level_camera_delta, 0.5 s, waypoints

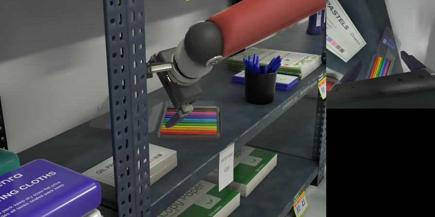R -17 328 956, -39 67 63, -43 -74 51, 110. Camera 469, -1 34 94, 100 2 0

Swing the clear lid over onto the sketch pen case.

R362527598529527524500
